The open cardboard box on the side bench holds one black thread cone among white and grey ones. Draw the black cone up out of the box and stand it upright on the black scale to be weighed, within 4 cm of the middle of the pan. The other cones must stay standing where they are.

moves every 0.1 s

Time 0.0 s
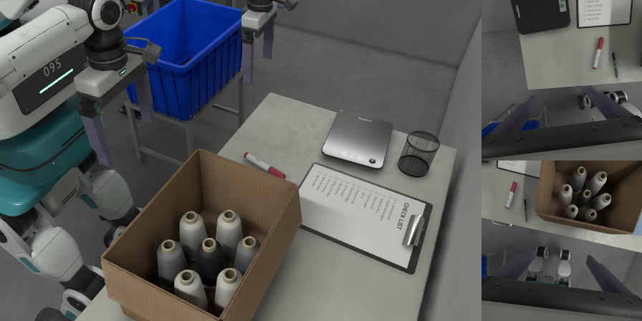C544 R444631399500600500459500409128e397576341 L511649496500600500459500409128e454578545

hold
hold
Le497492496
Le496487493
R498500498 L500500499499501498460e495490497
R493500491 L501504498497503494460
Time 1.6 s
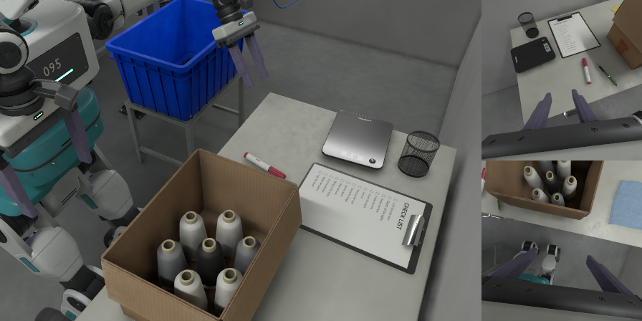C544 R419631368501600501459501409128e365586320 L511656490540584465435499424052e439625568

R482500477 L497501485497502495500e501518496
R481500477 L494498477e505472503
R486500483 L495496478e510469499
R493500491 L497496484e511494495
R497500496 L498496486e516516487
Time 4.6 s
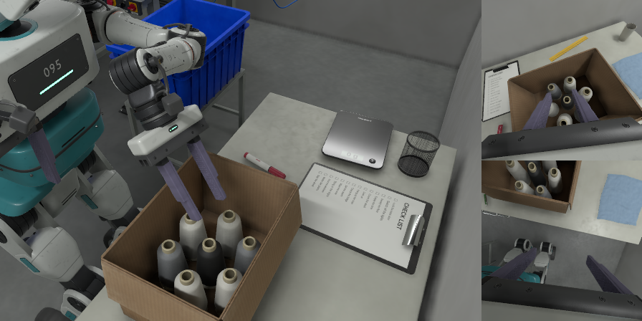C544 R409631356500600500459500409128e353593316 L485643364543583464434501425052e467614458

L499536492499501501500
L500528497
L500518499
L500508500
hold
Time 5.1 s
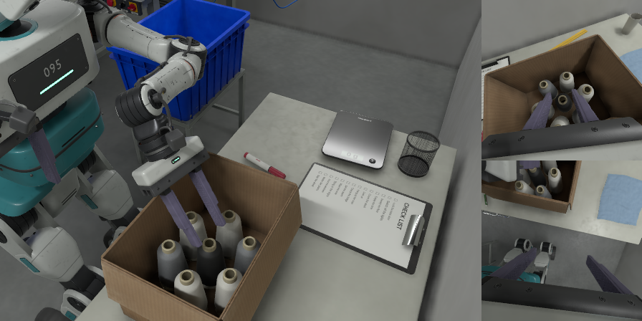C544 R409631356500600500459500409128e353593316 L485656362542583463434500425052e467620458

hold
L501511500
L502521499
L502522499
L501518500
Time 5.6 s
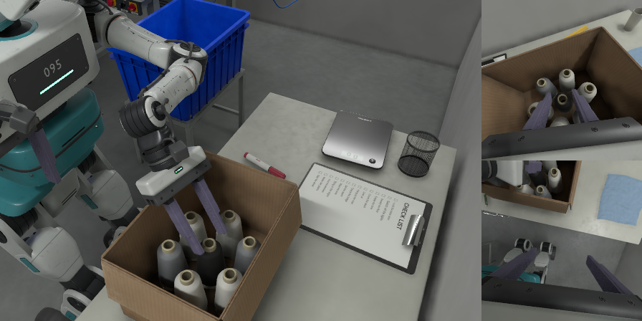C544 R409631356500600500459500409128e353593316 L485663361542583463434500425052e467624459

L500510500
L500503500
hold
L500500500500500500468
hold
hold
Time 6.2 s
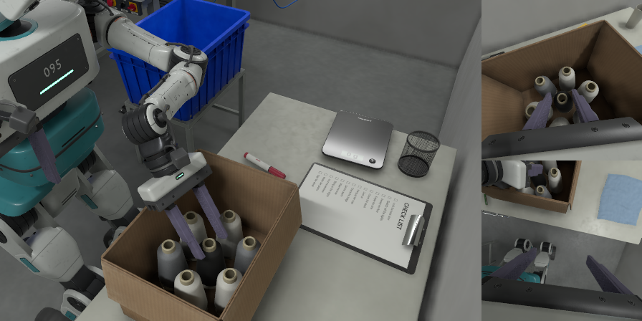C544 R409631356500600500459500409128e353593316 L485666361542583463434500425046e467626459

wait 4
L500500500500500500494
hold
hold
L500492500
L500483500
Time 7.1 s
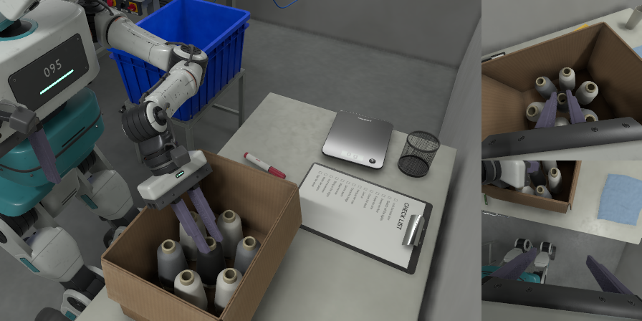C544 R409631356500600500459500409128e353593316 L485664361542583463434500425024e467625459

L499472500
L500463500
L500454500e498472494
L500448500e496468494
L500445500e493467492
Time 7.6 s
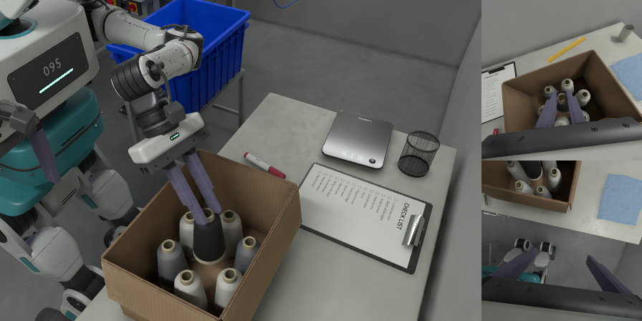C544 R409631356500600500459500409128e353593316 L485640362542583463434500425024e466613457

L501446501e492467494
L504446505500499499500
L509449511500497499500
L519458520499496500500
L528468529499494500500
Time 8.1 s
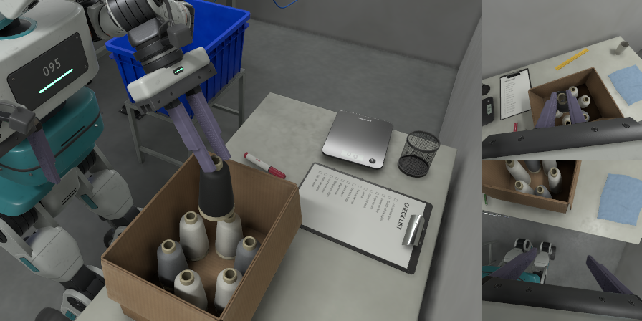C544 R409631356500600500459500409128e353593316 L492613368543583465437500422024e463596456

L534481537500493500500
L536491540500492499500
L537498541500492499500
L537500541500492500500e515502529
L536501541500492501500e513501528
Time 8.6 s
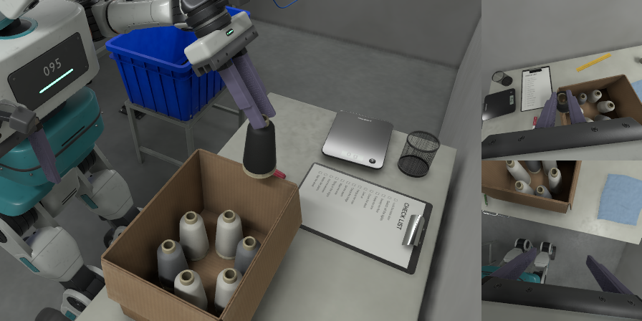C544 R409631356500600500459500409128e353593316 L512610391548583471450499414024e471596471

L536501540501492500500e510503526
L537503540501492500500e508504524
L537503541500492500500e508504525
L536502541500492500500
L536503541500492499500
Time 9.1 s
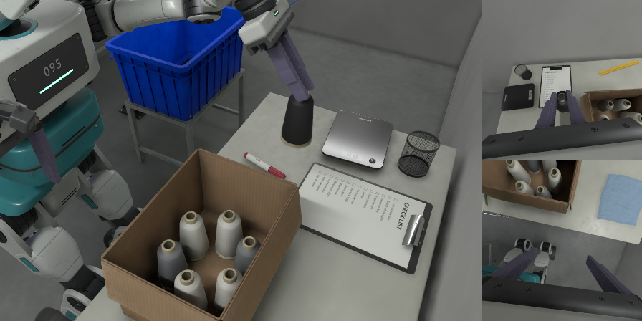C544 R409631356500600500459500409128e353593316 L532611414552583479463500407024e476598485

L536505540500492499500
L536506540500492500500
L536507540500492500500
L536508541500492500500
L536510540500492500500e501502515
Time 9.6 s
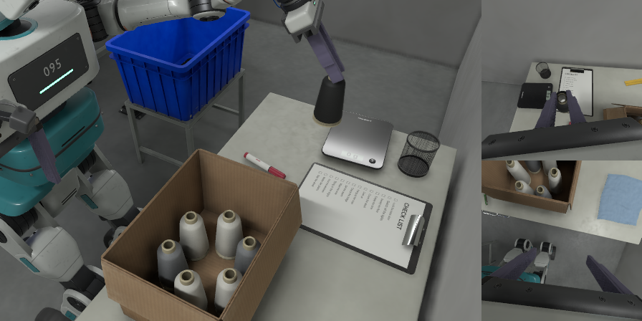C544 R409631356500600500459500409128e353593316 L553616436554583487478499402024e478600495

L535511539500492499500e502499512
L535512539501492499500
L534515539500492500500
L534519538500493500500
L533521537500493499500
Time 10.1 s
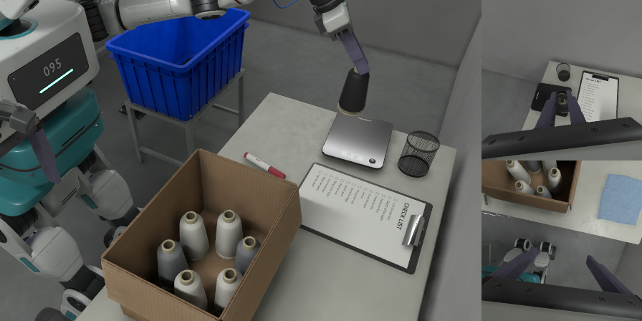C544 R409631356500600500459500409128e353593316 L572625458555583496492500400024e479601499

L531525535500493499500
L529530532500493499500
L526536528501494499500
L522541523501495500500
L515541516500497500500
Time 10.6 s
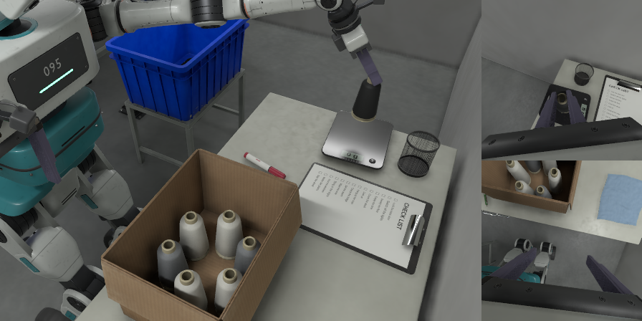C544 R409631356500600500459500409128e353593316 L586644474556583502504500400024e479606495

L508538508
L504530504500499499500
L501521500
L500510499
hold
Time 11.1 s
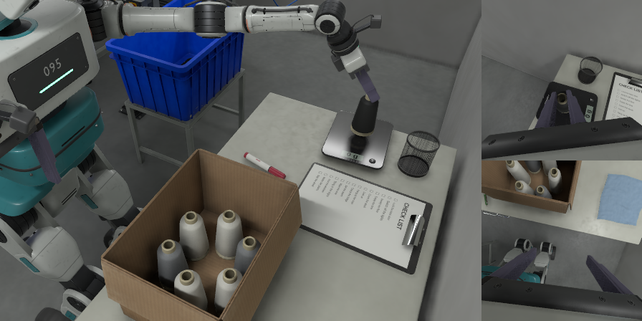C544 R409631356500600500459500409128e353593316 L588657476556583503505500400024e480614498

hold
hold
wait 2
L500505500
L500511500
L500513501
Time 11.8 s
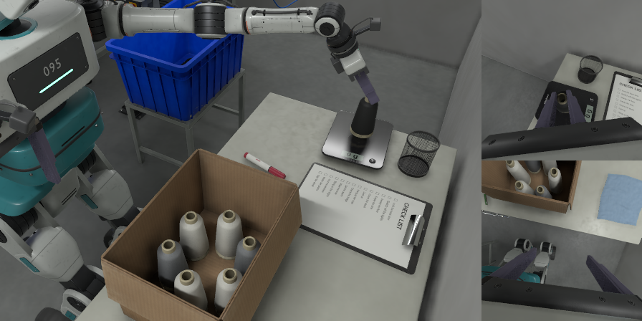C544 R409631356500600500459500409128e353593316 L588658476556583503505500400024e480616498

L500510500
L500506500
L499505500500500501500
hold
hold
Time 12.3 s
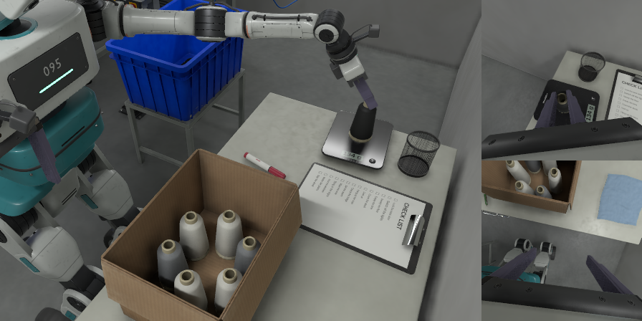C544 R409631356500600500459500409128e353593316 L588663476556583503505500400024e480617498

hold
hold
L500501500500500500518
hold
hold
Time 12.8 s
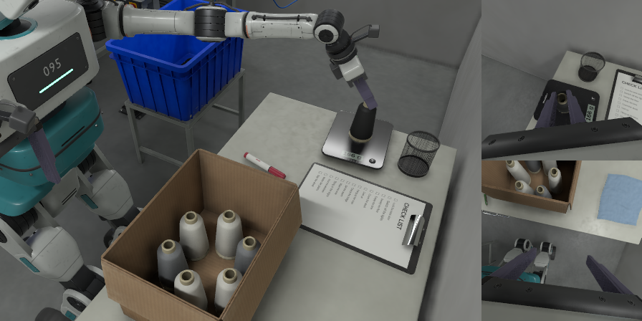C544 R409631356500600500459500409128e353593316 L588663476556583503505500400024e480617498

hold
hold
hold
L497494499500500500540
L491485499500500500540e500497519
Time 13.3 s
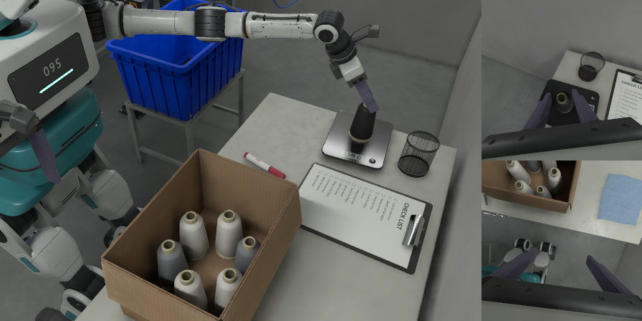C544 R409631356500600500459500409128e353593316 L588662476556583503505500400064e480617499

L483475500500500500540
L475465500500500500540
L474462499500500500540
L476465499500500501540
L482473499500500501537
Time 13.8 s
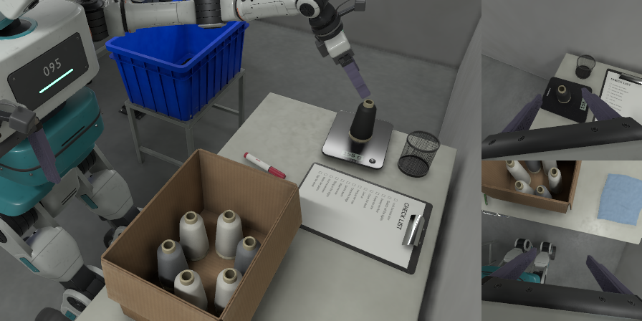C544 R409631356500600500459500409128e353593316 L576645475556583503505500400112e479614513

L488481499
L493489500
L497496500
hold
hold
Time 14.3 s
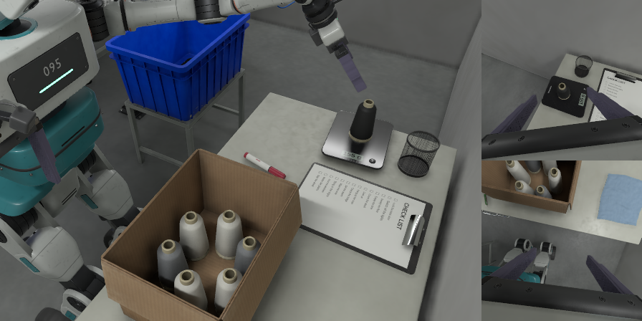C544 R409631356500600500459500409128e353593316 L572639475556583503505500400128e479613514

hold
hold
hold
hold
hold
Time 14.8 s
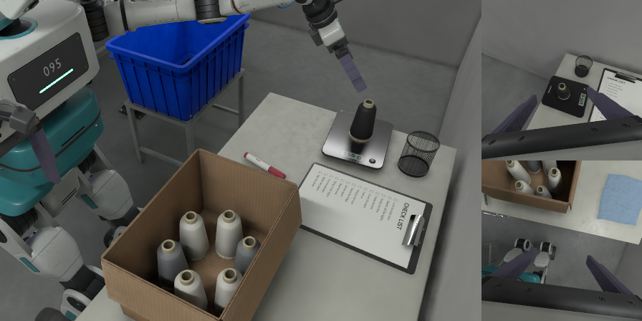C544 R409631356500600500459500409128e353593316 L572639475556583503505500400128e479613514

done
